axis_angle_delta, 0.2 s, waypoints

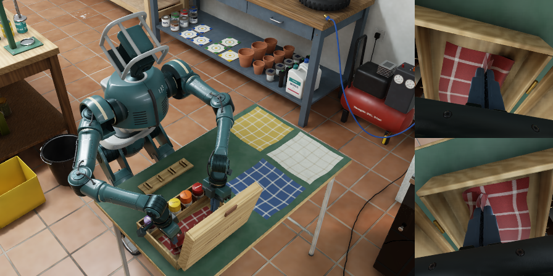R 586 -269 57, 10 21 -97, -99 2 -10, 2. L 583 -63 58, 9 -21 -97, 100 3 9, 2. Base. Camera 1345 -798 1333, -56 51 -65, 68 74 0

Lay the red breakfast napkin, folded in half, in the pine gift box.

right position: -0.6 -0.1 -0.9; rotation: 0.00 0.98 0.20 2.5; gripper: 0.4
left position: -0.6 -0.1 -0.9; rotation: 0.00 0.98 -0.20 2.5; gripper: 0.1
base: 0.0 0.0 0.0
